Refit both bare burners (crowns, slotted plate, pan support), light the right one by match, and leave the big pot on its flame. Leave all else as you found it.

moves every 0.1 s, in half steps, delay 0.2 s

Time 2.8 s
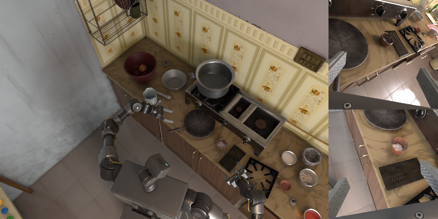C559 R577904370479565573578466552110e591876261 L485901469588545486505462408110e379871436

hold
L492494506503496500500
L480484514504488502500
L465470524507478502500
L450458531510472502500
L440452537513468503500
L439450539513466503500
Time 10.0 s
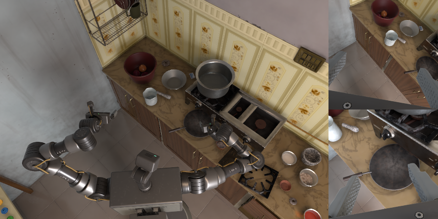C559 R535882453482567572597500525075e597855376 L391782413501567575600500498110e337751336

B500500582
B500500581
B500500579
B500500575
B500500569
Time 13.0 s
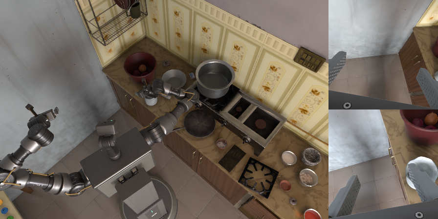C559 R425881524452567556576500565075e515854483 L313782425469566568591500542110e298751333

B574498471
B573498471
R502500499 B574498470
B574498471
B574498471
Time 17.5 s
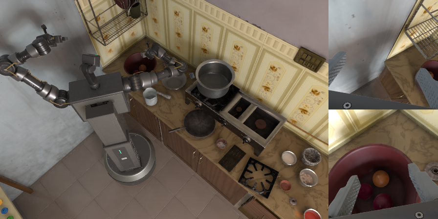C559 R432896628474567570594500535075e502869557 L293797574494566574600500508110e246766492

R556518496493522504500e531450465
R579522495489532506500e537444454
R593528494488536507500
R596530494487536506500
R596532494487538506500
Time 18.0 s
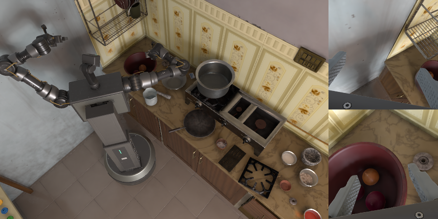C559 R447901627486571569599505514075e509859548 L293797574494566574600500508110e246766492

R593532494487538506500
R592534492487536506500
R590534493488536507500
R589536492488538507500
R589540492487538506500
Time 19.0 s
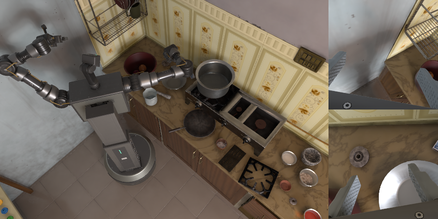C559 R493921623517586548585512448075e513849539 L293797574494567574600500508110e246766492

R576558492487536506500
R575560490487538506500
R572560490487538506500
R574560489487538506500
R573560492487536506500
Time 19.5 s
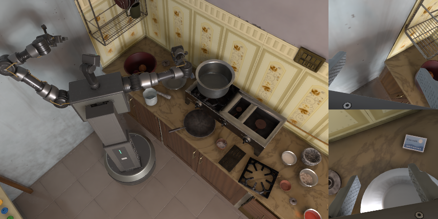C559 R513936621525592531562509422075e511858543 L293797574494567574600500508110e246766492

R573558492488536505500
R572558493488536505500
R561550492490532503500
R545538494491524502500
R526522497494514502500
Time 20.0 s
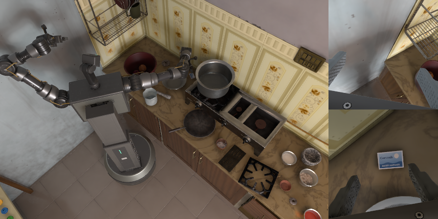C559 R531951619526596512534502406075e504870553 L293797574494566574600500508110e246766492

R510508500497506500500
hold
hold
hold
R498512501
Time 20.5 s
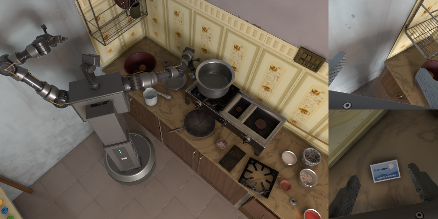C559 R535954618526596507528500404075e501872557 L293797574494566574600500508110e246766492

R497528500
R494548499
R494560499
R494562499
R497552500
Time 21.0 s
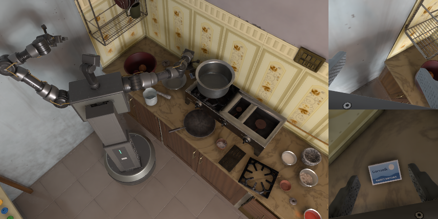C559 R534963618526596507528500404075e499876558 L293797574494567574600500508110e246766492

R500538500
R500528500502500499500
R500514500
R500506500
hold
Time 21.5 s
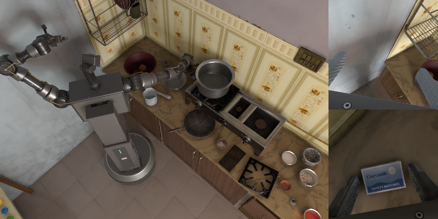C559 R534973618527596508528500404075e496881560 L293797574494567574600500508110e246766492

hold
hold
R500498500500500500497
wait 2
R500500500500500500497
hold
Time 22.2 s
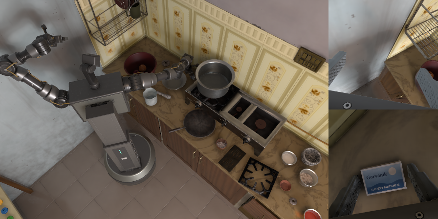C559 R534973618527596508528500404072e496881560 L293797574494567574600500508110e246766492

R499500498500500500497
hold
R500500500500500500497
hold
R498500501500500500497
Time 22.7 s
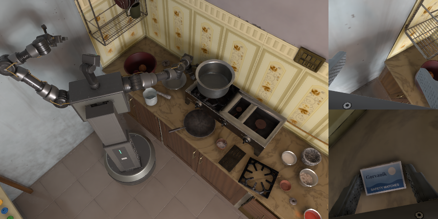C559 R534973618527596508528500404063e496881560 L293797574494567574600500508110e246766492

hold
R500500500500500500497
hold
R500500500500500500497
hold
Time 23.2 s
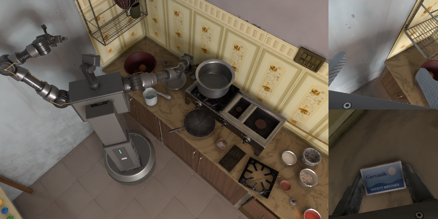C559 R534973618527596508528500404058e496882560 L293797574494567574600500508110e246766492

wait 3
R499482498
R499460498
R497434497
R491418495
R478412482501492502500
R464418465501480502500
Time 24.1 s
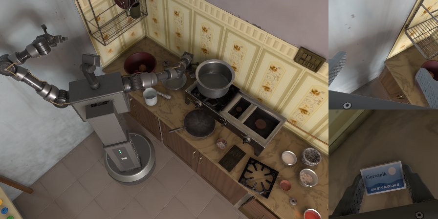C559 R533963618527596508528500404058e501875556 L293797574494567574600500508110e246766492

R455434449500470500500
R451452440498466501500
R447460435498462501500
R445462436498460501500
R444464435498460501500
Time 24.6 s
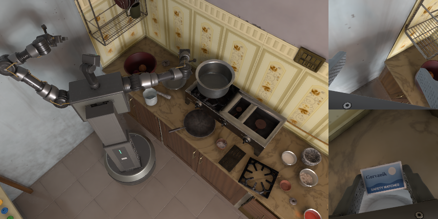C559 R523946607525596514548500412058e513855540 L293797574494567574600500508110e246766492

R444462435500462503500e505388465
R444462432500462503500e499398464
R445462433500460503500
R445462433498460501500
R447462435498460501500
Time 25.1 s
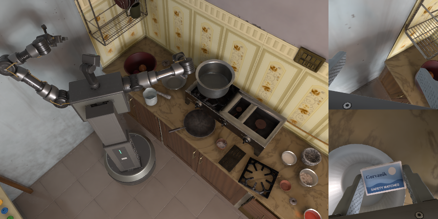C559 R509936591519596521575500433058e514829530 L293797574494567574600500508110e246766492

R448462437501462502500
R448466437501462502500
R451472437501462502500
R455478439498462501500
R461488439498462501500
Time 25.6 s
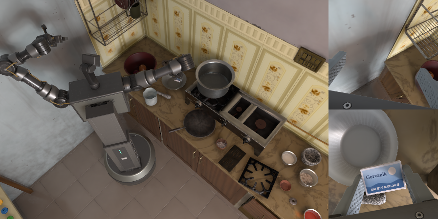C559 R496927574511596527593500463058e510811521 L293797574494567574600500508110e246766492

R465500441500462500500
R470510442501462502500
R476520442500462500500
R480530444498462501500
R486540445498462501500
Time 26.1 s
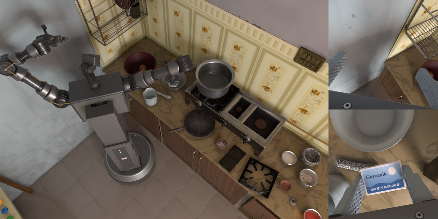C559 R487926559501596528600500496058e509807511 L293797574494567574600500508110e246766492

R491550448500460500500
R497558448500462500500
R499566449500462500500
R502572449500462500500
R503574451500462500500
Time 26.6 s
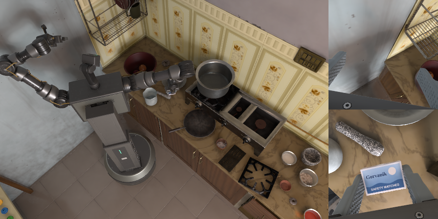C559 R484938545491596527596500529058e513817508 L293797574494567574600500508110e246766492

R503576451500462500500e515562521
R502580452500464500500
R500578462500468500500
R496574480500478500500e505576566
R493566498500490500500e500568567
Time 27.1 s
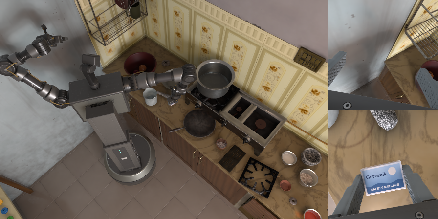C559 R484958532483596523581501559058e517834515 L293797574494567574600500508110e246766492

R493552504e497558549
R494536505
R497518500
hold
hold
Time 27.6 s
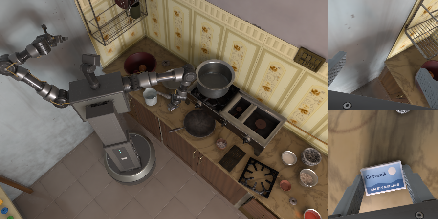C559 R483972532481596521576501565058e516847526 L293797574494567574600500508110e246766492

hold
hold
R501500502500500500513
R500500500
hold
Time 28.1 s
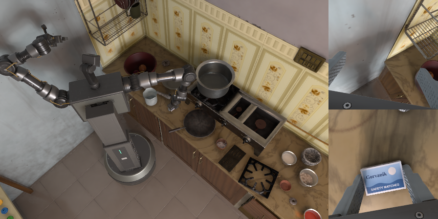C559 R483972532481596522576501565058e516847526 L293797574494567574600500508110e246766492

hold
hold
hold
R500492500
R500478500
R500460500
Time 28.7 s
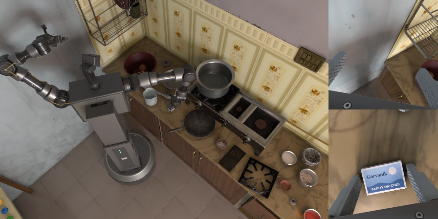C559 R483972531481596521576501565071e516846526 L293797574494567574600500508110e246766492

R500446500
R500444500
R497454500
R498472501
R500488500
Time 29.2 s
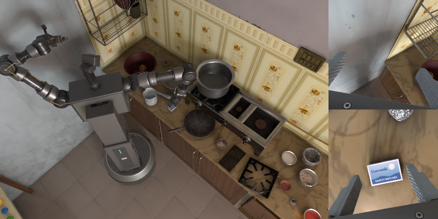C559 R483960532481596522576500565071e516834519 L293797574494566574600500508110e246766492

hold
hold
hold
R503482497500500500534
R505462496
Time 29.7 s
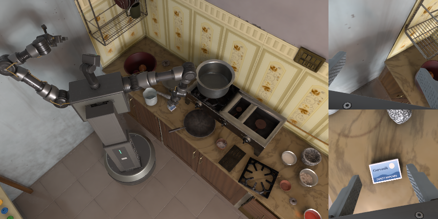C559 R483959532481596522576501565071e516832519 L293797574494567574600500508110e246766492

R507436502
R504420515503502500500
R500416544504506502500
R493424570507508505500
R491430587508508504500
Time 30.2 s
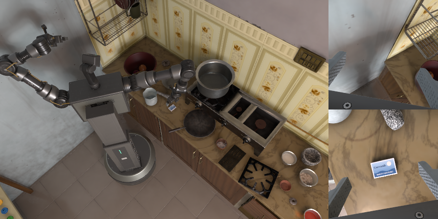C559 R484943535481595523578500563105e513816512 L293797574494566575600500508110e246766492

R492434592508508504500
R493434589508508504500
R490434589509508505500
R490436591509508505500
R491440593509510505500
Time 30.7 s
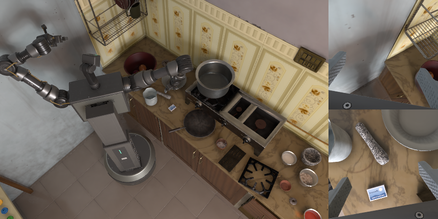C559 R482925558480593531582499557105e507803512 L293797574494567574600500508110e246766492

R491448600509510505500
R491458606509510505500
R491474609511510507500
R489488610512510505500
R489502610512510505500
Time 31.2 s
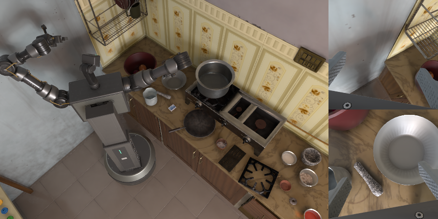C559 R479913584479589540587498550105e507803517 L293797574494566574600500508110e246766492

R489516607511510504500
R490532604511512504500
R491544600509510505500
R492556594509510505500
R494564590511510504500
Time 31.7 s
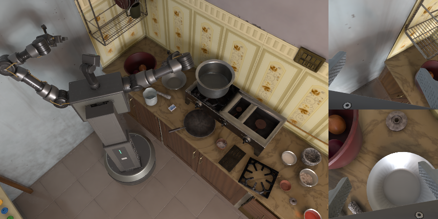C559 R477918611479584550591498541105e512822530 L293797574494567574600500508110e246766492

R491568587510510502500
R492568584508508504500
R492568584508508504500
R492568584510508502500
R492566582510508502500
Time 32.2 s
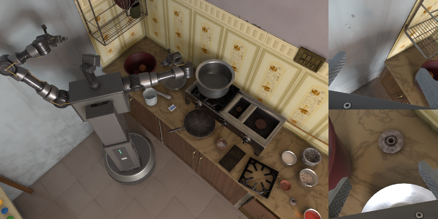C559 R475935634479579558594500534105e512858540 L293797574494567574600500508110e246766492

R493560573507508502500
R494548556506506501500
R495530538506504501500
R497514518
R499504506
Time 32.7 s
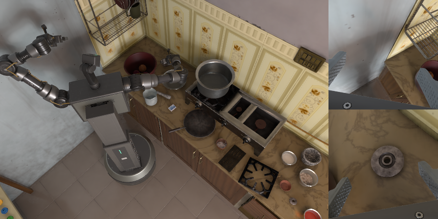C559 R473949650481575563596500528105e503880548 L293797574494567574600500508110e246766492

hold
hold
hold
R497514513
R495532525
R489554543
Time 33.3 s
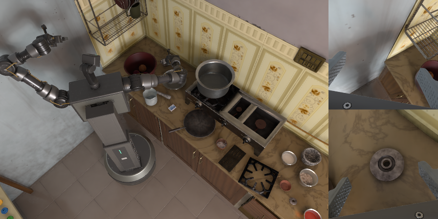C559 R473950651481574564596500528105e502882549 L293797574494567574600500508110e246766492

R488570554
R488576551
R492568538502500499500
R495552522
R499536508
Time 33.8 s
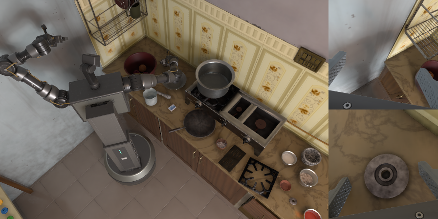C559 R471965662481574564596500528105e489893560 L293797574494567574600500508110e246766492

R501518502
R500508500
hold
hold
R499500498500500500495
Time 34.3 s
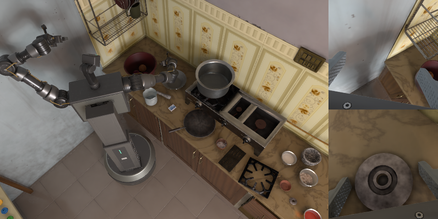C559 R471972664481574565596500528104e485896562 L293797574494566574600500508110e246766492

hold
R500500500500500500495
hold
R500500500500500500495
hold
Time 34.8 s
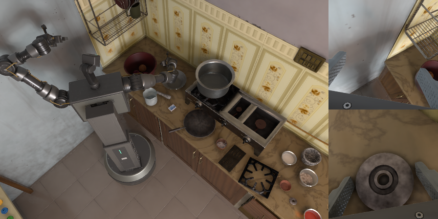C559 R470972664481574564596500528096e485896562 L293797574494567574600500508110e246766492

R500500500500500500495
hold
R500500500500500500495
hold
hold
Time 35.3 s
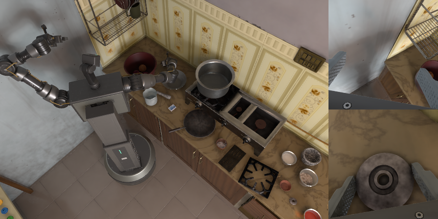C559 R470972664481574564596500528084e485896562 L293797574494567574600500508110e246766492

hold
R500500500500500500495
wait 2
R500482500
R502462499
R505434493
R504414483
R504398473
R500394469500500500500
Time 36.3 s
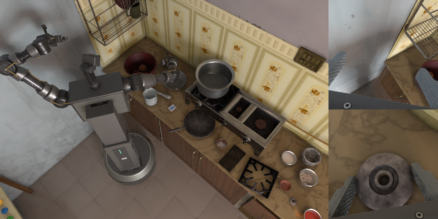C559 R471963663481574564596500528084e492890559 L293797574494567574600500508110e246766492

R496390473
R491388479
R489388483
R488386482
R488386482
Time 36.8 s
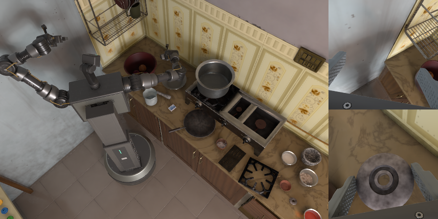C559 R470936657482574564596500528084e502875553 L293797574494567574600500508110e246766492

R486388480
R480392472
R471402459
R459424438
R448450421
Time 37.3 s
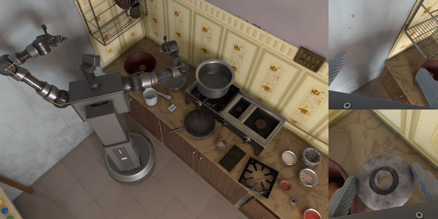C559 R466909651482574565596500528084e507863551 L293797574494567574600500508110e246766492

R441476409
R438490406
R441498409
R446500415
R457500435
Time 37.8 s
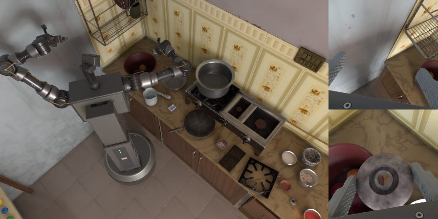C559 R453899630482574565596499528084e511854544 L293797574494567574600500508110e246766492

R472500456
R485500479
R494500492
hold
hold
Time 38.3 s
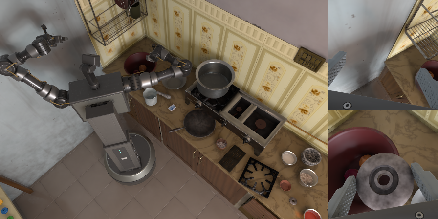C559 R445900617481574564596500528084e511854544 L293797574494567574600500508110e246766492

hold
hold
hold
R499498498
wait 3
B499500503
B495500511
B490500524
